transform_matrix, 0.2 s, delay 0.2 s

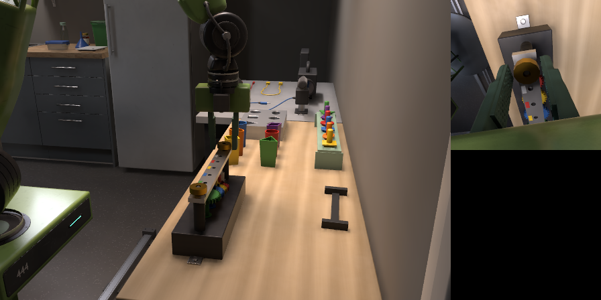R 544 170 116, 0 0 -100, 100 9 0, 36. Base. Camera 718 -699 426, -18 93 -33, 98 19 0
matrix: -0.093 0.996 0.005 0.544 0.996 0.093 0.000 0.170 -0.001 0.005 -1.000 0.116; gripper: 0.036
base: 0.000 0.000 0.000

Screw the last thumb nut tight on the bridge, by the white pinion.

matrix: -0.673 0.740 0.004 0.544 0.740 0.673 0.003 0.170 -0.001 0.005 -1.000 0.116
